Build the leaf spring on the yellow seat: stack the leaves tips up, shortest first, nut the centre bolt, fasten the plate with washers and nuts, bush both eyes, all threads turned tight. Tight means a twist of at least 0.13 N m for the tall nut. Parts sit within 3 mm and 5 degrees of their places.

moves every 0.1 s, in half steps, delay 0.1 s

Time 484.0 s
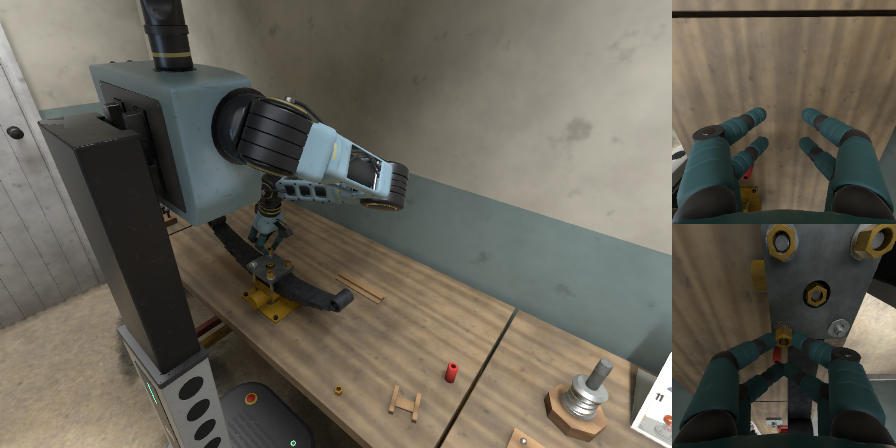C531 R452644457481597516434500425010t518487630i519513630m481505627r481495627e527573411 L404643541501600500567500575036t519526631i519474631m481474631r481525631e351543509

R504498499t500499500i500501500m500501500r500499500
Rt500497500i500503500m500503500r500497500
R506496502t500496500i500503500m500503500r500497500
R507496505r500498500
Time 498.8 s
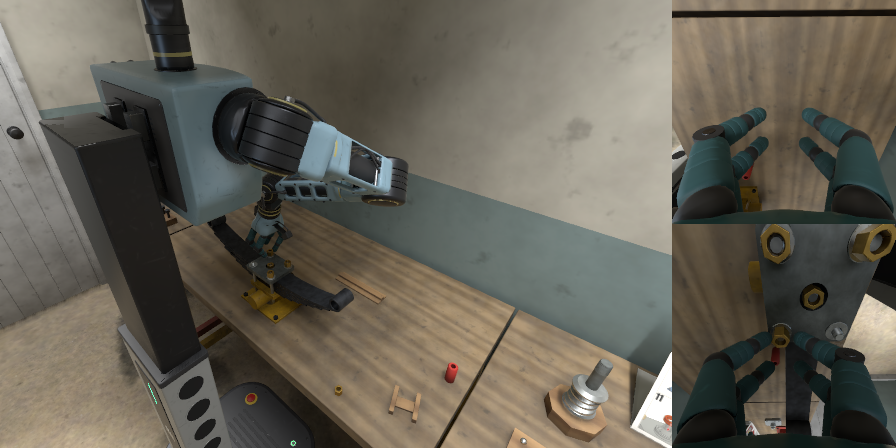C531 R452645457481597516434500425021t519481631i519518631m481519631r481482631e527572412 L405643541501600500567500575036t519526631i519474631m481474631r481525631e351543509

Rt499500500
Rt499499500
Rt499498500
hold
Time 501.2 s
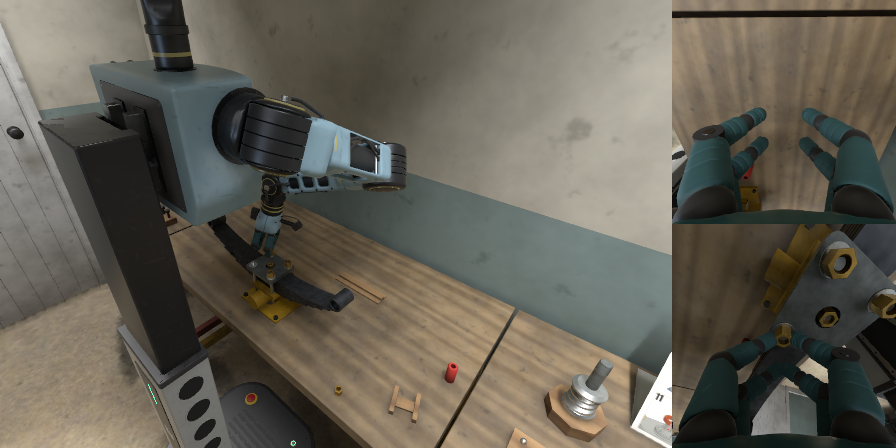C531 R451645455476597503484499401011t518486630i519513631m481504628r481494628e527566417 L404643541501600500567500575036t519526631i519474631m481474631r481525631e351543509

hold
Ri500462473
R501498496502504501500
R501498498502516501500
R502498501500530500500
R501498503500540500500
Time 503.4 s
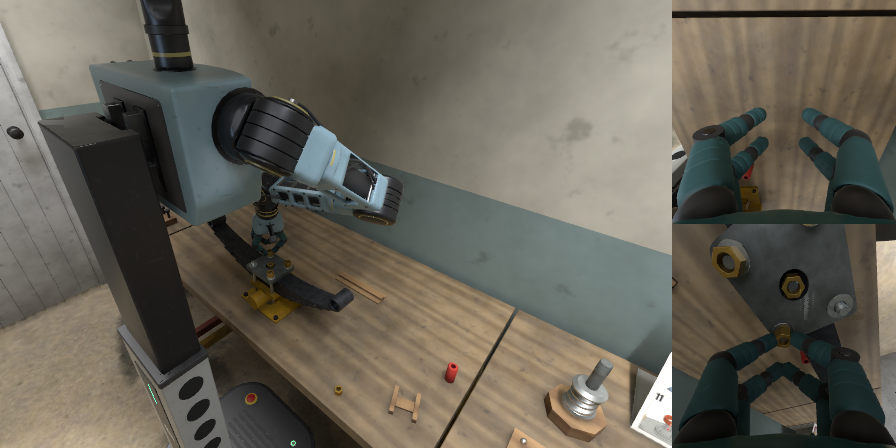C531 R454645458491597522406499466011t517486630i519513630m481503627r481494628e524580408 L404643541501600500567500575036t519526631i519474631m481474631r481525631e351543509

Rt502525487i499463474
hold
Ri499462473
R501498496501506498500i499463474
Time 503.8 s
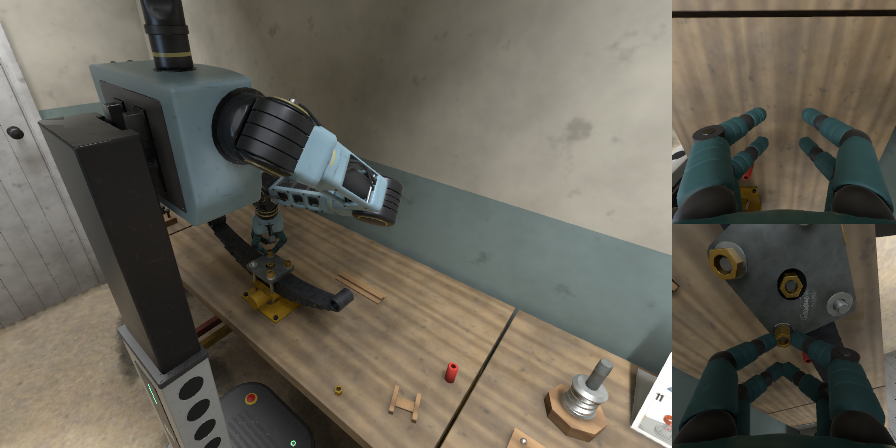C531 R454645458492597523405499468011t517486630i519513630m481503627r481494628e524580408 L404643541501600500567500575036t519526631i519474631m481474631r481525631e351543509

R503498497501516498500i499463474
R505498498501528498500i499463474
R505498498500534500500i498463474
R505498498502532501500i498462474
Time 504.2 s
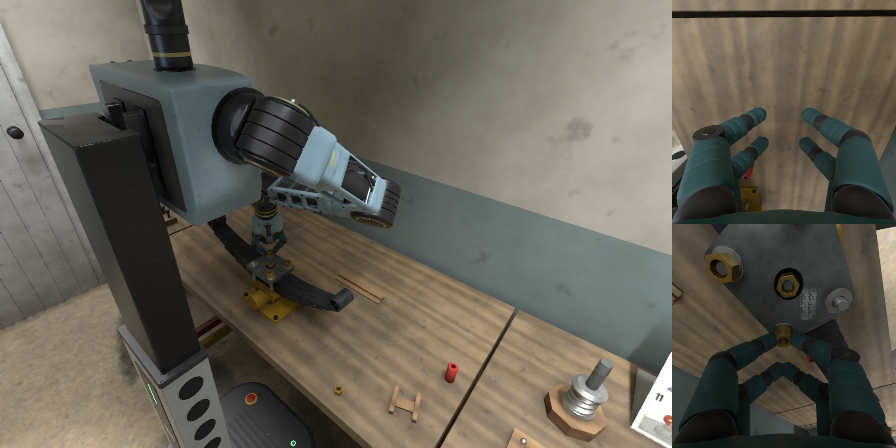C531 R454645459494597523404500473011t517486630i519513630m481503627r481494628e523581408 L404643541501600500567500575036t519526631i519474631m481474631r481525631e351543509

Ri498463474
Ri498463474
R503498497500506500500t502526486i498463474
Ri498463474
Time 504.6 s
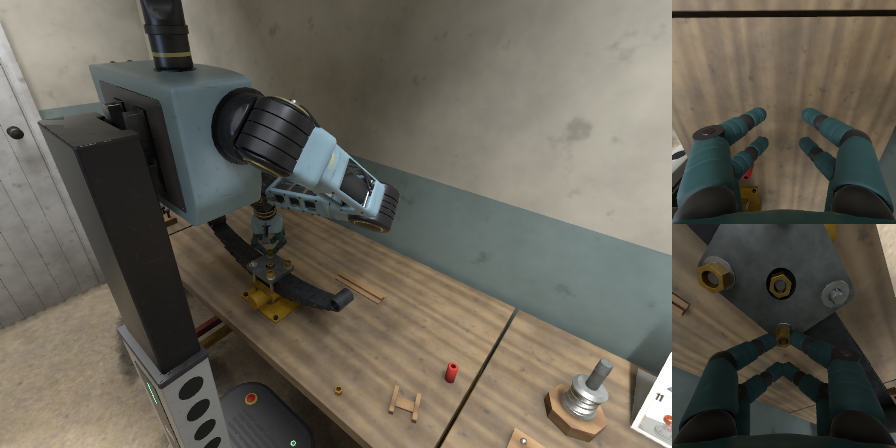C531 R455645459496597525401500486011t517486630i519513630m481503627r481494628e522583406 L404643541501600500567500575036t519526631i519474631m481474631r481525631e351543509

Ri498462474
Rt501521490i498468481m500476484r500524485
R501496498t500508497i499487494m500490495r500510495
Rt500499500i500501500m500501500r500499500
R501496498t500497500i500503500m500503500r500497500
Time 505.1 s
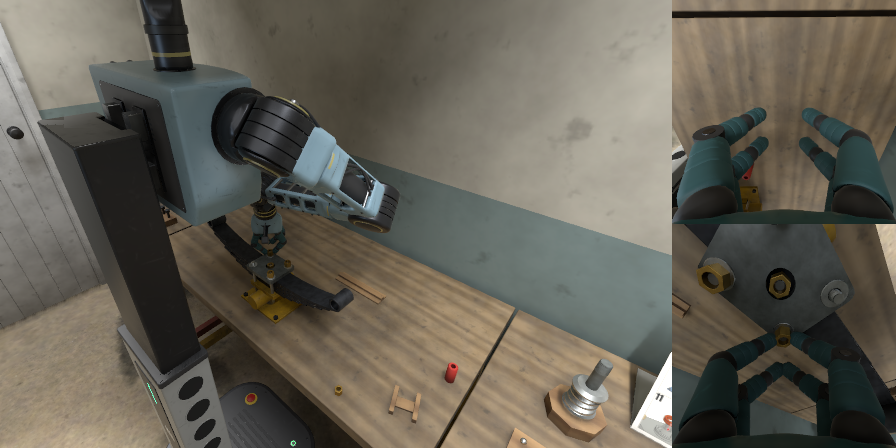C531 R455645459496597524401500487012t517486630i519514631m481504628r481493628e522583406 L404643541501600500567500575036t519526631i519474631m481474631r481525631e351543509

R501492498t501500500i500499500m500500499r500500499
R501482498t500499500i500501500m500501500r500499500
R503468497500496500500t500495500i500505500m500509501r500493501
R527460490500486500500t500493500i500506499m500513502r500490502
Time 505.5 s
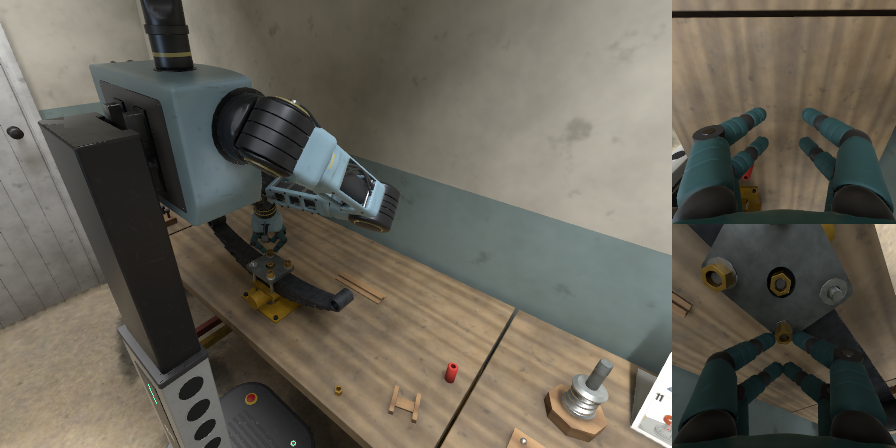C531 R455643459497597524401500488017t518484630i519517631m481506628r481491628e522583407 L404643541501600500567500575036t519526631i519474631m481474631r481525631e351543509

R555458481500476500500t501496500m500513502r500490502
R589460469500470500500i500503500m500509502r500492502
R610462458500468500500t501500501m500506502e586432422
R623464450500472500500e584424404
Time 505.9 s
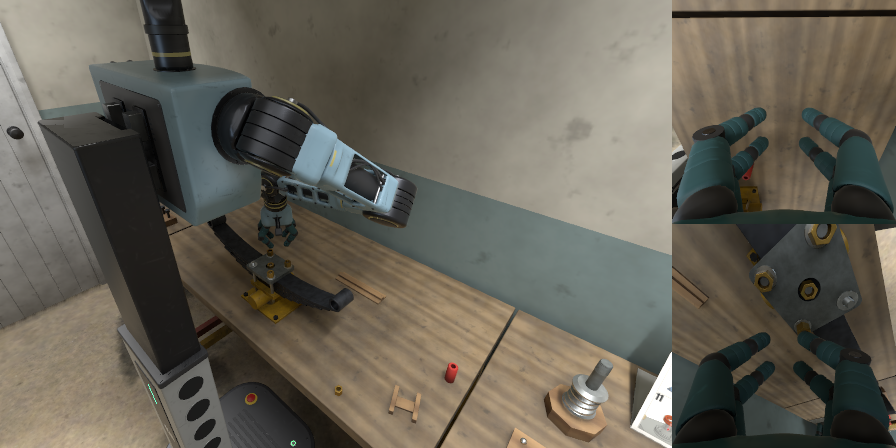C531 R461638457494597524403500478028t518478630i519522630m481518630r481482630e529578403 L404644541501600500567500575036t519526631i519474631m481474631r481525631e351543509

R625466444500474500500r500498501e577420389
R625468438498476499500m500501500
R623470432498476499500
R620472427498478499500
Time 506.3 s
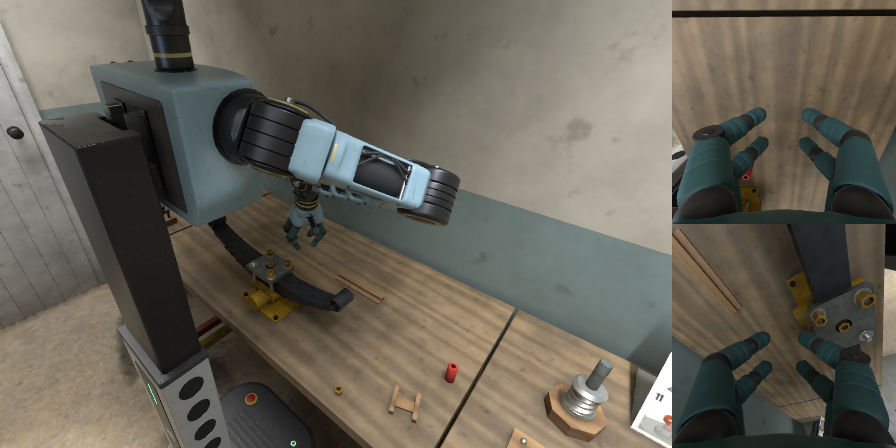C531 R484632448490597523408500461028t519478631i519522631m481522631r481478631e542565386 L404643541501600500567500575036t519526631i519474631m481474631r481525631e350543509

R617474420500478500500
R612476414500478500500
R607478406500478500500
R599482399500476500500
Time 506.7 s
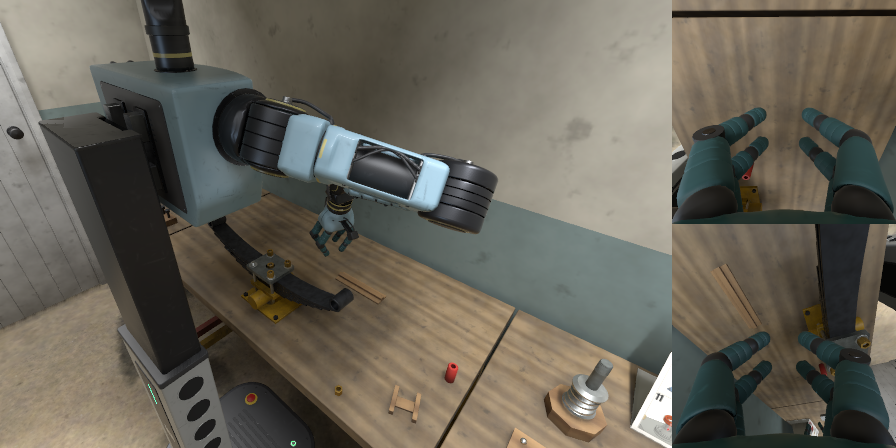C531 R502627435487597521413500450028t519478631i519522631m481522631r481478631e545554362 L404643541501600500567500575036t519526631i519474631m481474631r481525631e350543509

R592488392500476500500
R580494384501476498500
R568502376499474497500
R550512369498474499500
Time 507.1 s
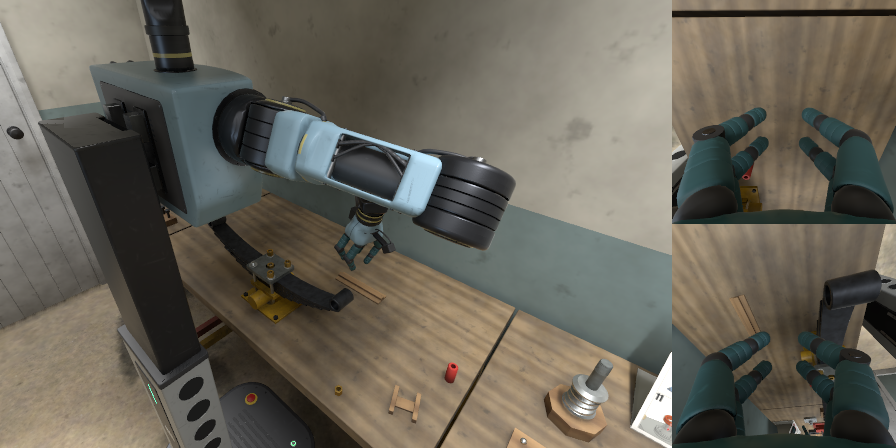C531 R517626418485597520420500439028t519478631i519522631m481522631r481478631e538544340 L404643541501600500567500575036t519526631i519474631m481474631r481525631e351543509

R534520366498472499500e421454411
R513532365498472499500e422460426
R495544367498472499500
R475558377500472500500
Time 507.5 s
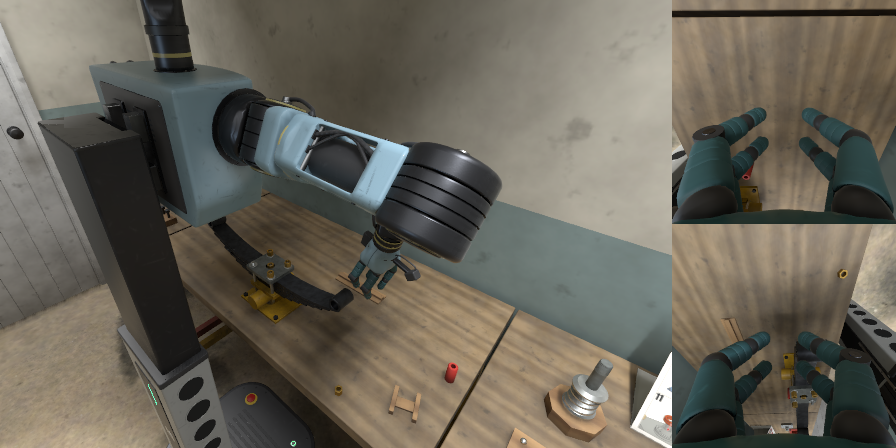C531 R522629397482597517430500428028t519478631i519522631m481522631r481478631e526536324 L405643541501600500567500575036t519526631i519474631m481474631r481525631e351543509

R460570384500472500500
R446582399498474499500
R437590413498474499500
R434600428498476499500
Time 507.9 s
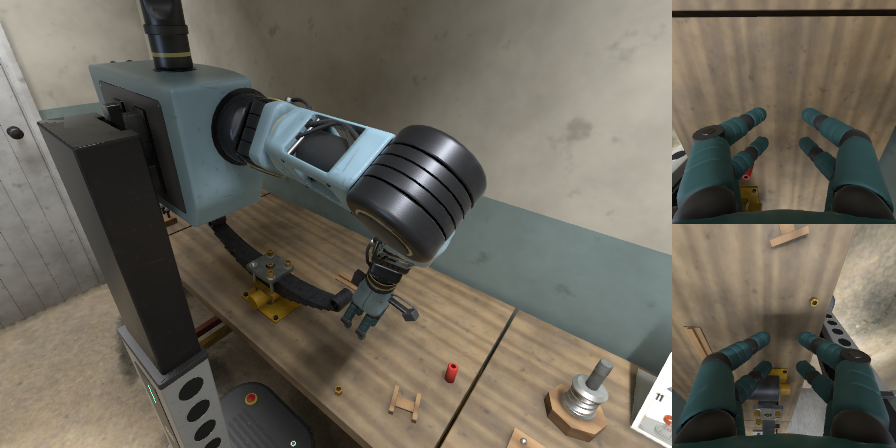C531 R516641379480597514442500419028t519478631i519522631m481522631r481478631e519532319 L404643541501600500567500575036t519526631i519474631m481474631r481525631e351543509

R430606444500478500500
R432608459500480500500
R433606473500480500500
R446592485500484500500
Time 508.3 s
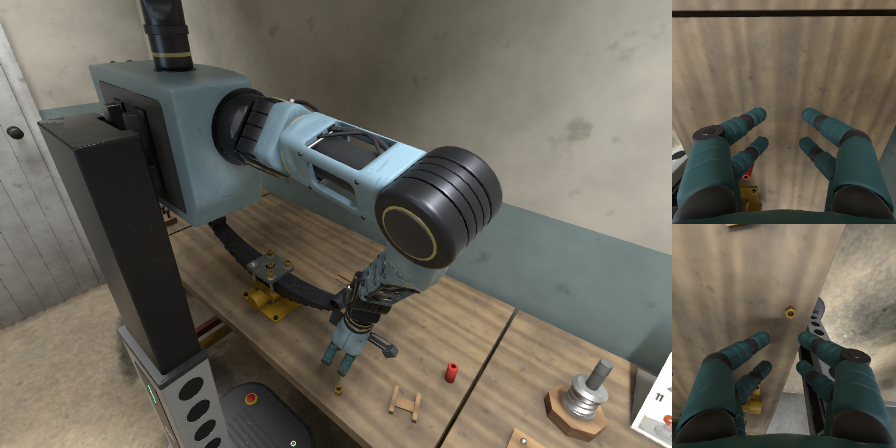C531 R506658371479597512452500412028t519478631i519522631m481522631r481478631e526538325 L405643541501600500567500575036t519526631i519474631m481474631r481525631e351543509

R458572494500488500500e538566555
R473544499500492500500e517546531
R484522499
R492508499
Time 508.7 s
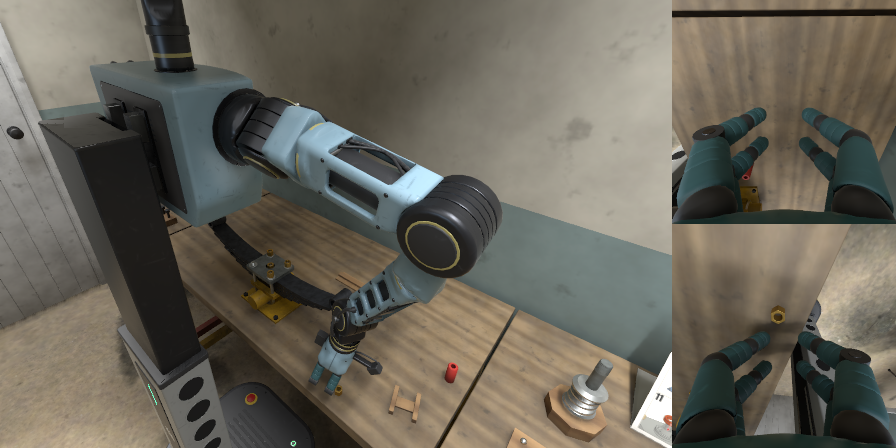C531 R500669370478597510458500409028t519478631i519522631m481522631r481478631e534549334 L405643541501600500567500575036t519526631i519474631m481474631r481525631e351543509

hold
hold
hold
hold
hold
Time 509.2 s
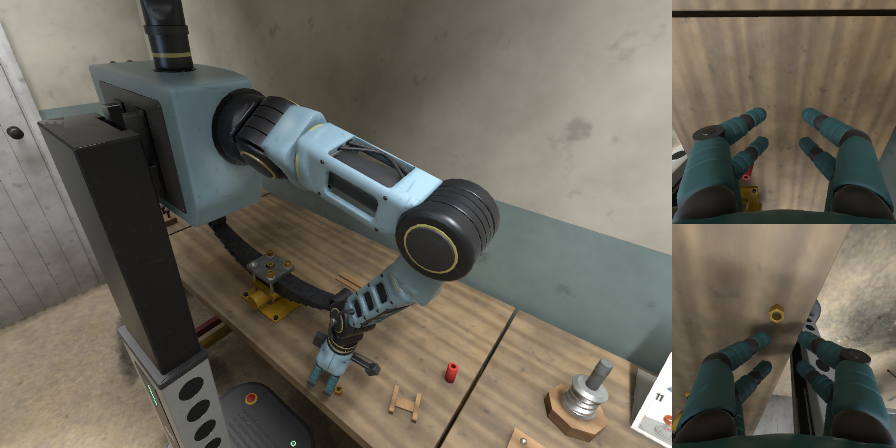C531 R499670370478597510459500409028t519478631i519522631m481522631r481478631e534550335 L405643541501600500567500575036t519526631i519474631m481474631r481525631e351543509

hold
R501500498500494500500t500503499i500498499m500498499r500503499
R501500496500486500500t500506498i500492498m500492498r500509497
R504500495500474500500t500503499i500497499m500497499r500504499
R504498495500464500500t500505499i500492498m500492498r500508498
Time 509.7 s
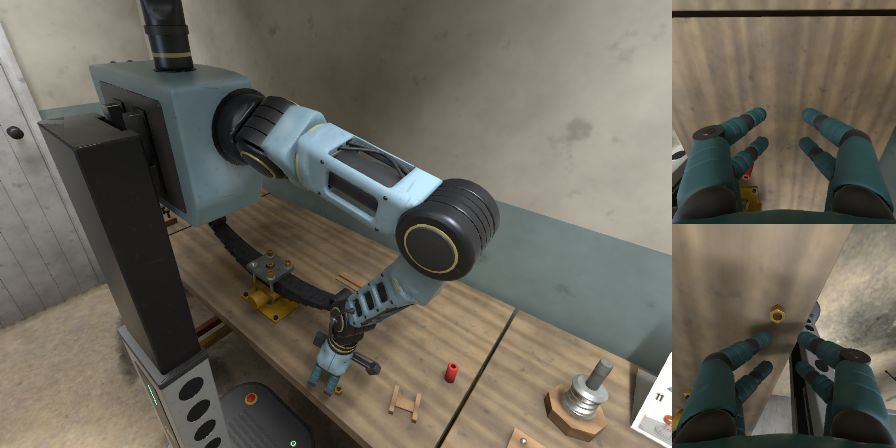C531 R499670370477597510460500408026t519479631i519522631m481521631r481479631e534550335 L405643541501600500567500575036t519526631i519474631m481474631r481525631e351543509

R505498493500456500500t500498501i500502501m500503501r500497501
R505500493500452500500
R505500493500450500500
R505500493500448500500r500497501
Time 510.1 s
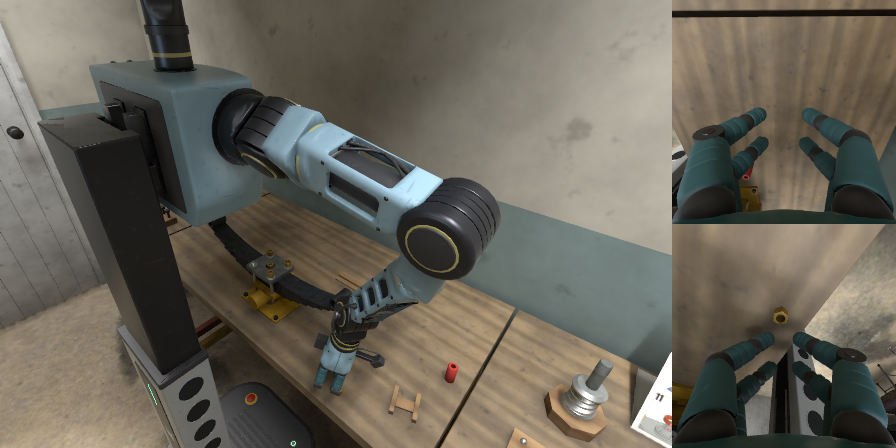C531 R500670369476597504482500402020t519482631i519518630m481518630r481483630e534550335 L405643541501600500567500575036t519526631i519474631m481474631r481525631e351543509

R506500496500448500500
R504500495500448500500t500499500
R504500495500450500500
R505500493500450500500
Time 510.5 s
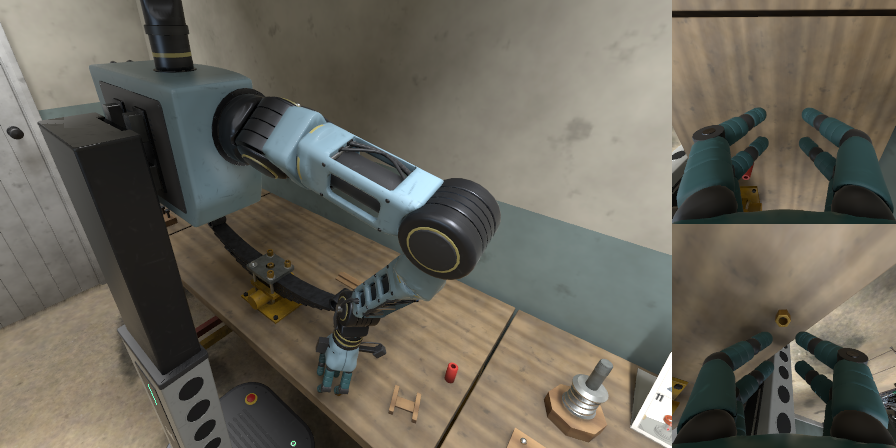C531 R501670368475597497510500401023t519480631i519520631m481520631r481480631e535551336 L405643541501600500567500575036t519526631i519474631m481474631r481525631e351543509

R504502495500450500500
R504502495500450500500
R504502495500450500500
R504504495501454498500
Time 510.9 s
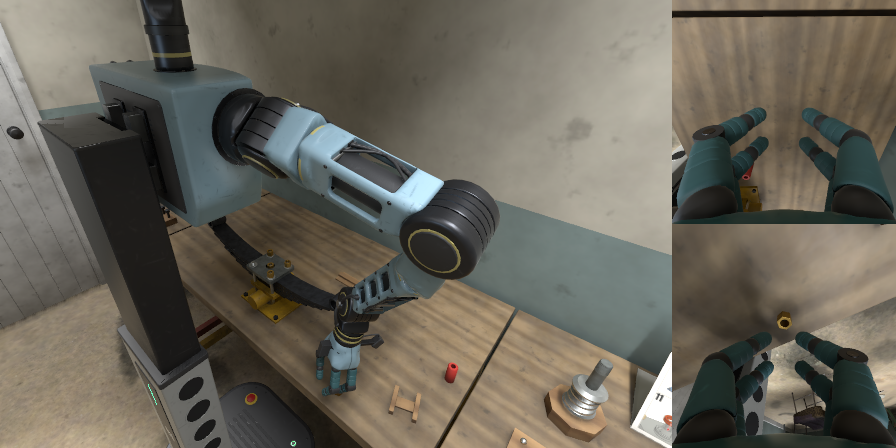C531 R501670367477597491534500406024t519480631i519520631m481520631r481480631e536552338 L405643541501600500567500575036t519526631i519474631m481474631r481525631e351543509

R504518495501466498500
R504532495500478500500
R504540495
R501540496500496500500t500505500i500496500m500496500r500505500
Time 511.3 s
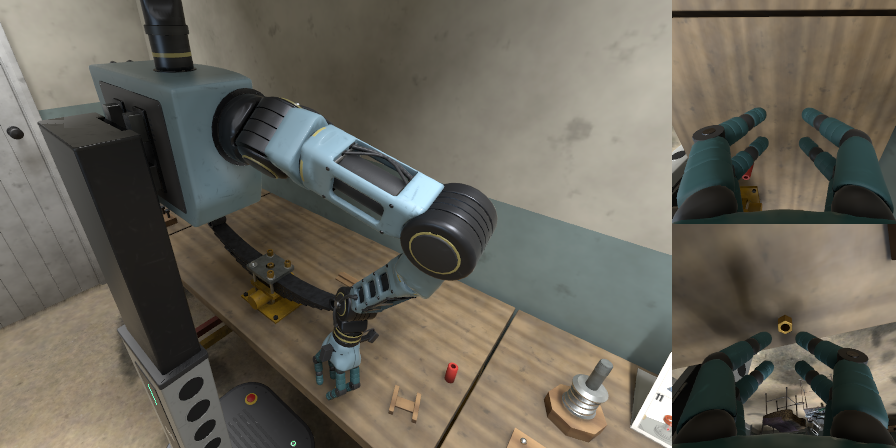C531 R502672366480597486556500417024t519480631i519520631m481520631r481480631e536555340 L404643541501600500567500575036t519526631i519474631m481474631r481525631e351543509

R501528496
R501516496501498498500m500496500r500505500
Rt500505500i500496500m500496500r500505500
R498502499500500500500i500496500m500496500r500504500
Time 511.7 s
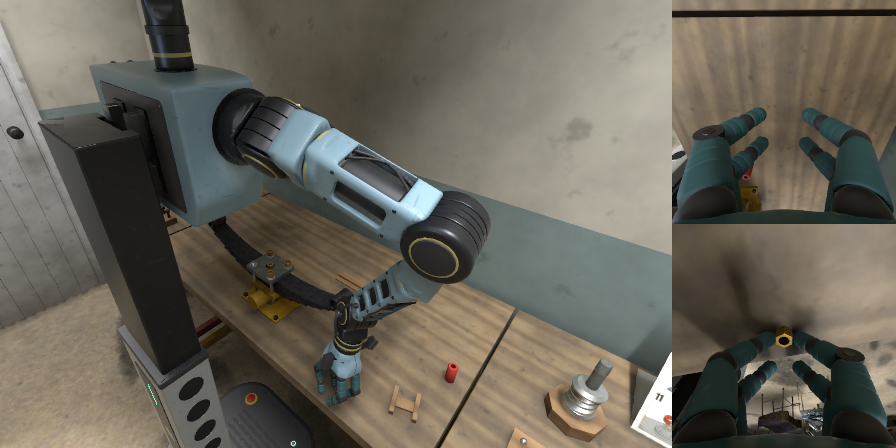C531 R503678366480597486558500418017t519484631i519517631m481517631r481484631e537558343 L405643541501600500567500575036t519526631i519474631m481474631r481525631e351543509

R498500499500500500500t500499500i500501500m500496500
Rt500505498i500492497m500493498r500507497
Rt500514493i500478489m500480490r500520489
Rt500523488i500466480m500470481r500531480
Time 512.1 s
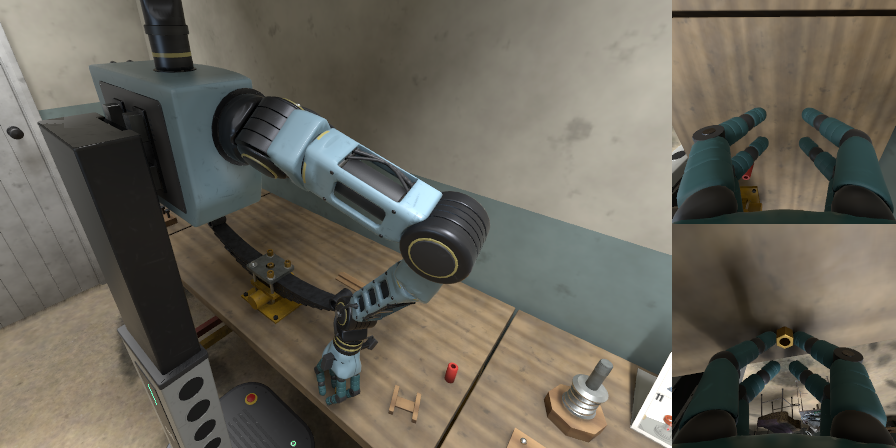C531 R503678366480597486558500419015t519485631i519516631m481512631r481489631e537559343 L404643541501600500567500575036t519526631i519474631m481474631r481525631e351543509

Rt500526485i500463475m500470478r500530477
Ri500462475r500528479
hold
R499500497500502500500t500524487
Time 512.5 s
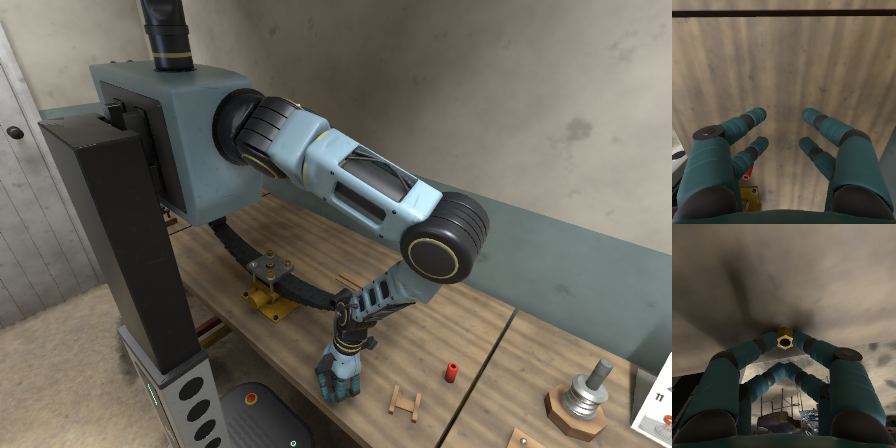C531 R503678366480597485558500419010t519488629i519514630m481506627r481496627e537559343 L405643541501600500567500575036t519526631i519474631m481474631r481525631e351543509

hold
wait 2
R500498500
hold
hold
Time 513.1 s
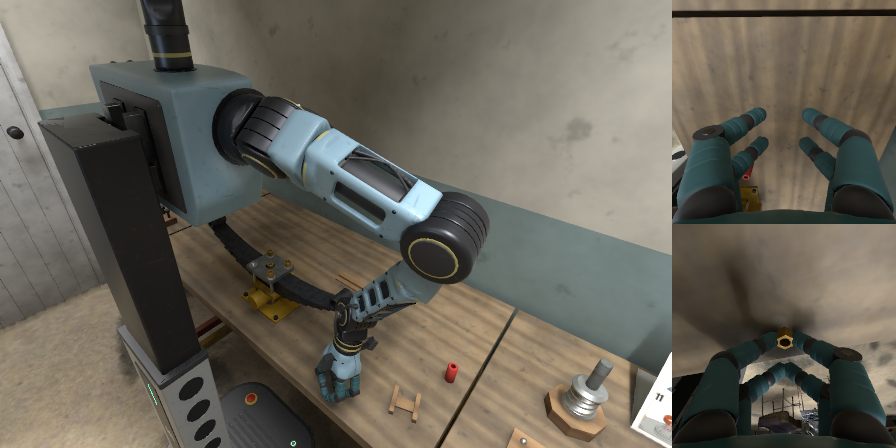C531 R503678366480597486558500418010t519488630i519514630m481506627r481496627e537559343 L405643541501600500567500575036t519526631i519474631m481474631r481525631e351543509

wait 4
R498500499
hold
hold
hold
R499494497 L499494497e501492503
R499482497e500482500 L499480497e503478503
R499464497e500464500 L499462497e503462503
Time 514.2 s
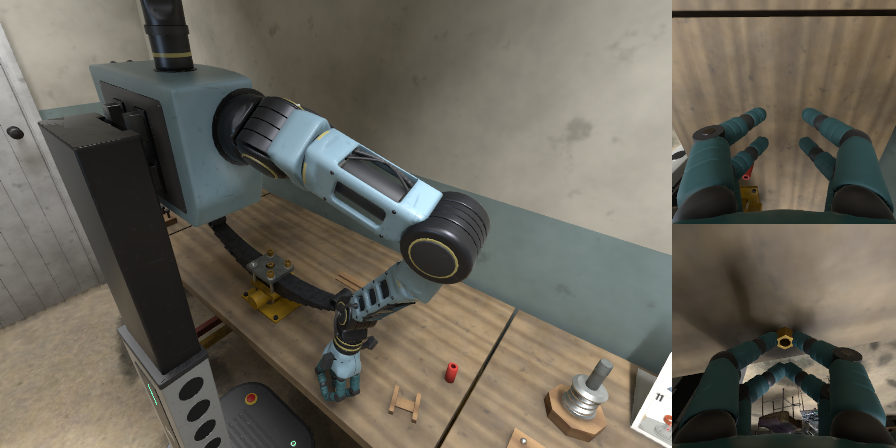C531 R503678366480597486558500418010t519488630i519514630m481506627r481496627e537558343 L404643541501600500567500575036t519526631i519474631m481474631r481525631e351543509

R498450499e500450500 L498450499e502450501
R498448499e499448502 L498448499e503446503
R498456499e501456503 L498456499e503456503
hold
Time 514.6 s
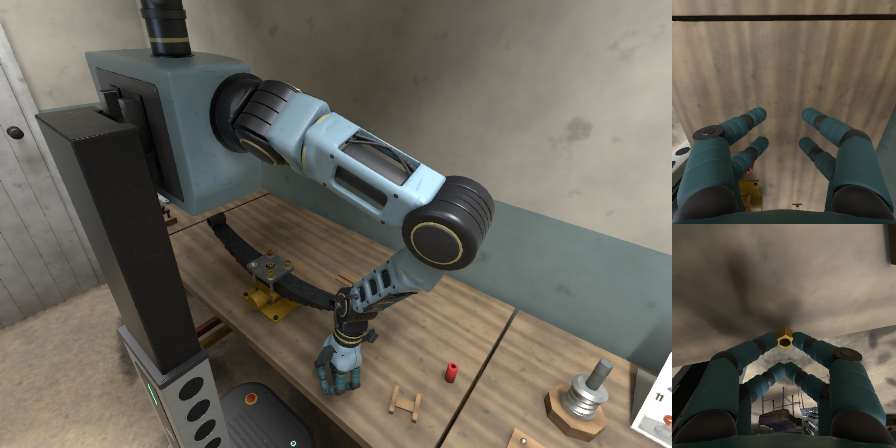C531 R503671366480597486558500418010t519488630i519514630m481506627r481496627e537552343 L404637541501600500567500575036t519526631i519474631m481474631r481525631e351536509

hold
hold
hold
L499498497
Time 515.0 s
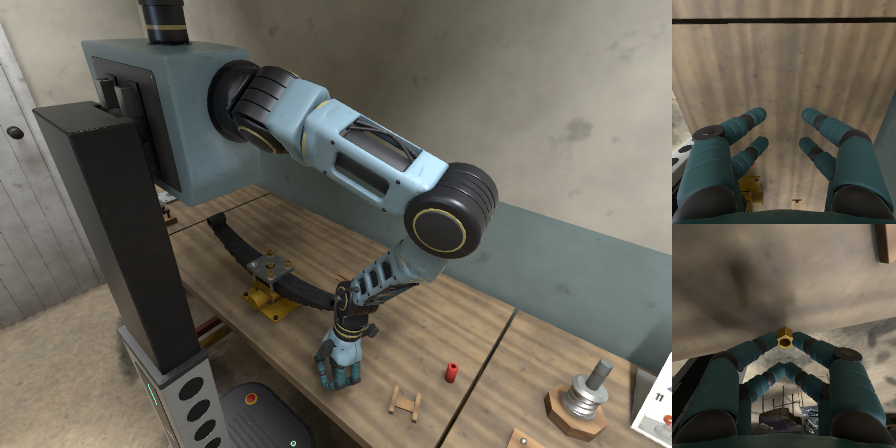C531 R502668366480597486558500418010t519488630i519514630m481506627r481496627e537549343 L405633541501600500567500575036t519526631i519474631m481474631r481525631e351533509

Ri500462474
hold
R499486497500502500500 L499498497498504499500
R498468499500506500500 L501496498498510499500
R489438507500512500500 L502496494497520497500
R475410517500520500500 L506496489495530496500
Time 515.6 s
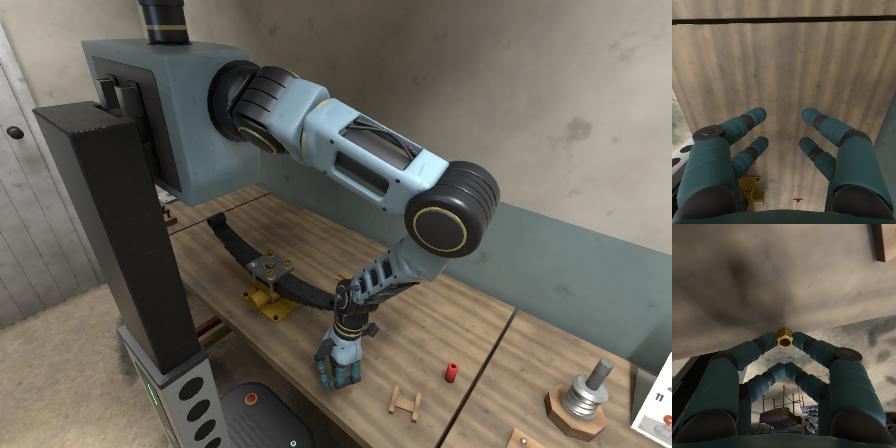C531 R502667366480597486557500418010t519488630i519514630m481506627r481496627e537547342 L405633541501600499567500574036t519526631i519474631m481474631r481525631e351533509

R452402536500528500500 L513502481494538494500
R430410556500534500500 L518508472494544494500
R414430578502534501500 L525516464492546493500
R407448593502534501500 L531522458491546495500
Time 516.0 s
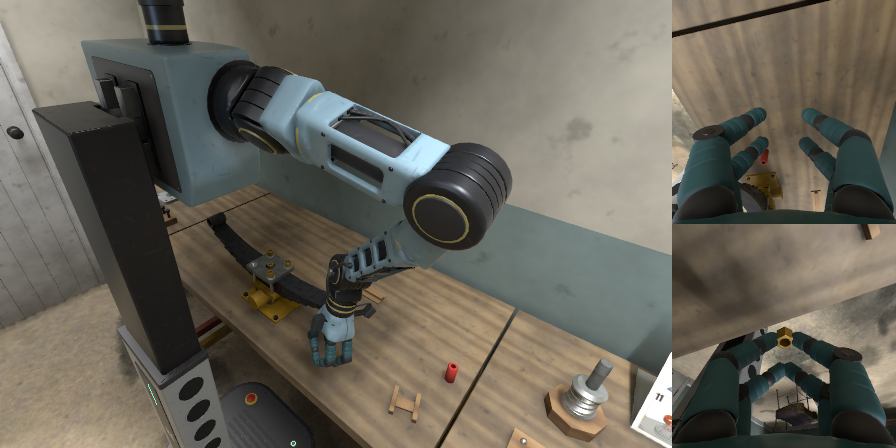C531 R497652371479597488545499411010t519488630i519514630m481506627r481496627e535540336 L406633538503600496580500560036t519526631i519474631m481474631r481525631e351533510

R405464603501534503500 L536528451491546495500
R407472610499534502500e522580588 L540532446491546497500
R411474615500532500500 L540536440491548497500e538520519
R414474619500530500500 L541540436491548497500
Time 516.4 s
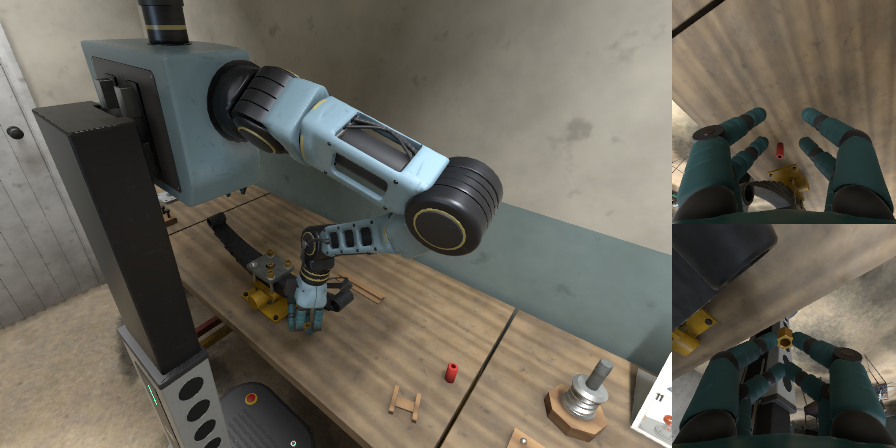C531 R482645387477597493528500404010t519488630i519514630m481506627r481496627e538549344 L412638531504599490593500537036t519526631i519474631m481474631r481525631e356534512

R420472621502528501500 L541544432491548497500
R422470621502528501500 L542544428491546497500
R426466622502528501500 L541546425490546499500
R428466623502530501500 L541548423490546499500
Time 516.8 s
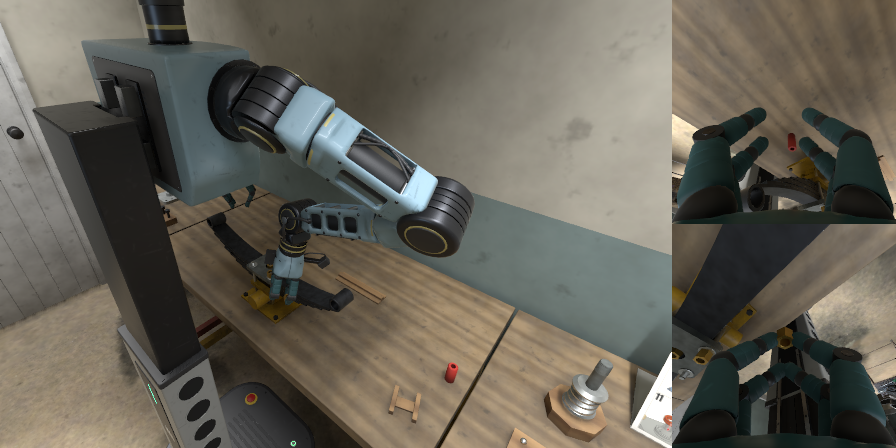C531 R471642403476597496514499401010t519488630i519514630m481506627r481496627e538562362 L418644522502599485599500515036t519526631i519474631m481474631r481525631e363538516

R429468619502530501500e462556616 L539550423489548501500
R429474613502528501500 L538550420489548501500
R431482601502526501500 L534552419489548501500
R434490587502524501500 L531552417489546501500
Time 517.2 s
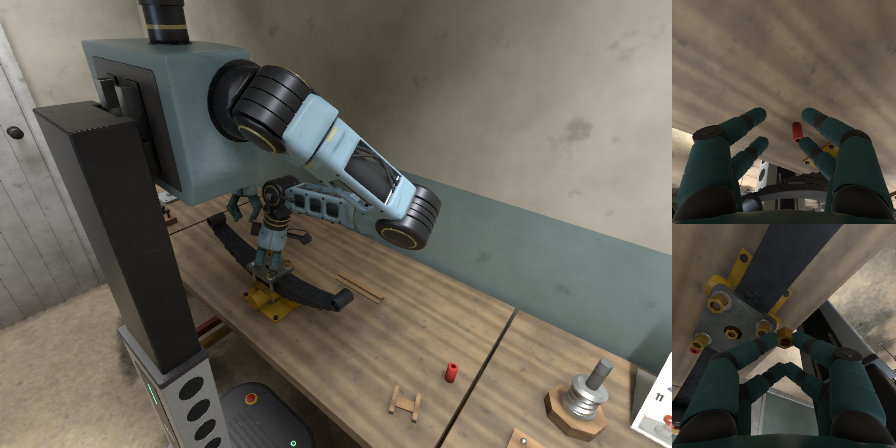C531 R458636426476597500496499400010t519488630i519514630m481506627r481496627e532573381 L425653509496598479599500485036t519526631i519474631m481474631r481525631e374544518

R438500569502520501500 L527550421490544503500
R443506554502516501500t500523488i500461473 L525548422492544504500
R454510541502514501500 L522540431493538502500
R465512528502510501500 L516532446495530502500
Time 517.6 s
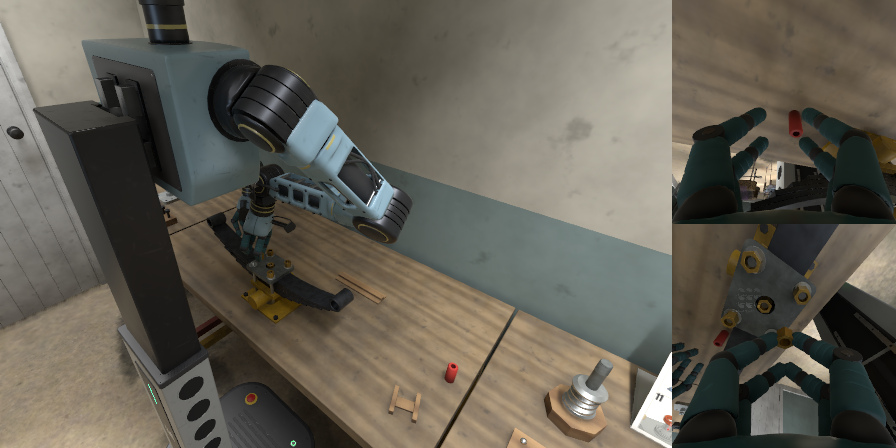C531 R449635438476597503485499401010t519488630i519514630m481506627r481496627e523579393 L429660498490596475593500464036t519526631i519474631m481474631r481525631e385551518

R474510519502508501500 L510520465497520501500
R482508511 L505510480
R485506507502504501500
R488506504 L499500496
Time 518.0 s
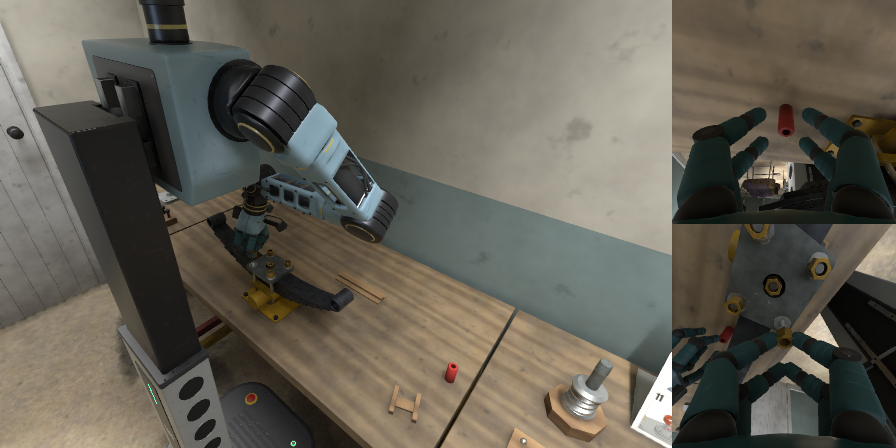C531 R443637443476597505480500402010t519488630i519514630m481506627r481496627e518581397 L432665490485595475586500449036t519526631i519474631m481474631r481525631e392555517

hold
hold
hold
hold
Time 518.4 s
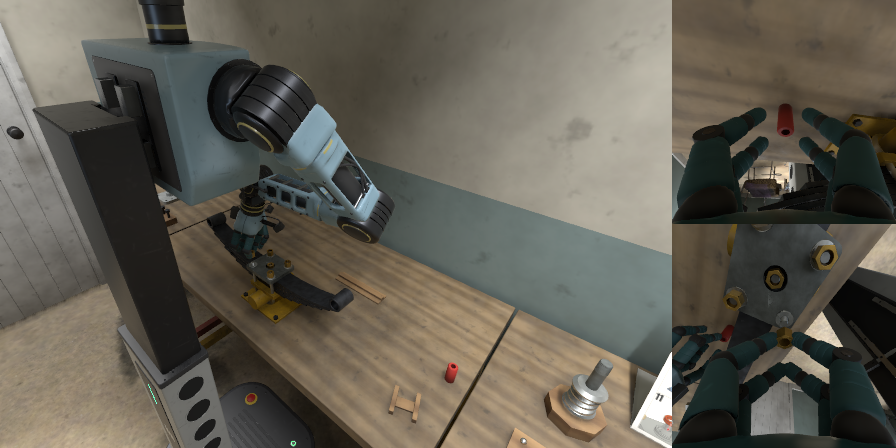C531 R441638444476597505478500402010t519488630i519514630m481506627r481496627e517582397 L432666489484596475585500448036t519526631i519474631m481474631r481525631e392555517

hold
R499500497
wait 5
R503512499
R503524499
R503530497
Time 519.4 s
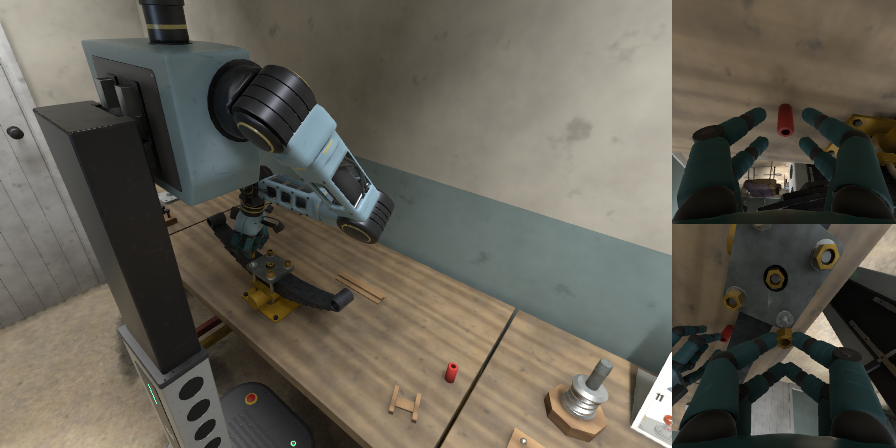C531 R441639444476597506478500402010t519488630i519514630m481506627r481496627e517582397 L432666489485596475585500448036t519526631i519474631m481474631r481525631e392555517

R503524497
R501518496
R501514498500502500500
R500510500500514500500
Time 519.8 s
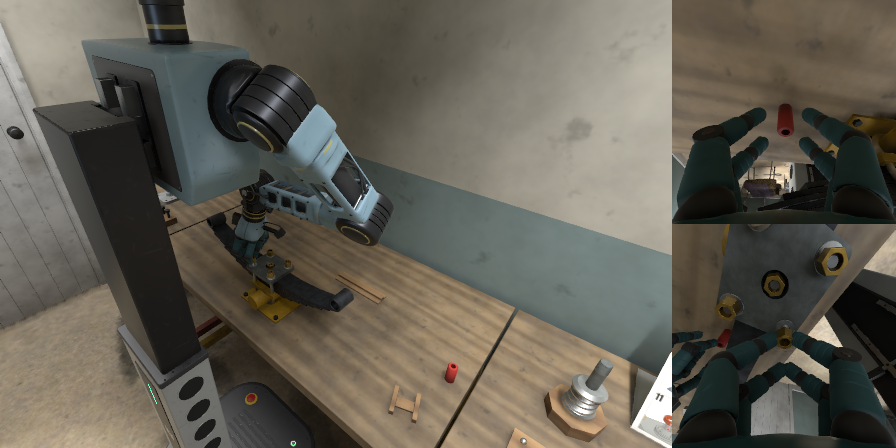C531 R441643444476597505479500402010t519488630i519514630m481506627r481496627e516583396 L432666489485596475585500448036t519526631i519474631m481474631r481525631e392555517

R501504503500528500500
R503502503500540500500
R503500503501544498500
R504500501501546498500
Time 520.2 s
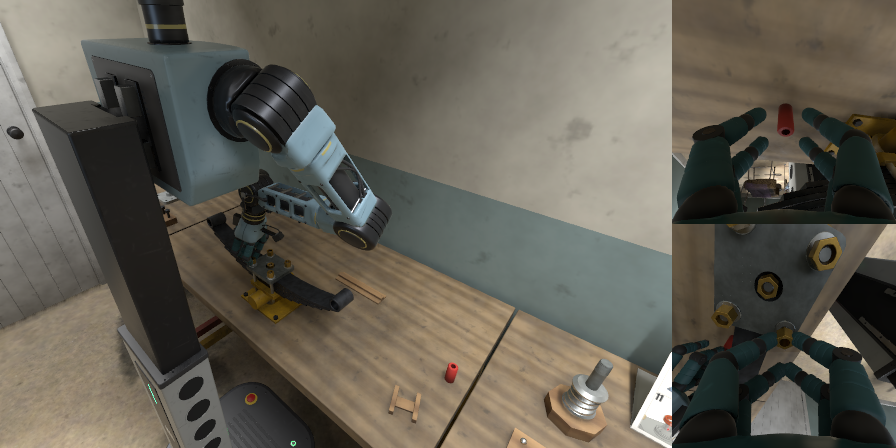C531 R441644445477597508464500407010t519488630i519514630m481506627r481496627e515584395 L431666489485596475585500448036t519526631i519474631m481474631r481525631e392555517

R504500501500544500500
R504500501502546501500
R504500501502542501500
R504500501503532499500
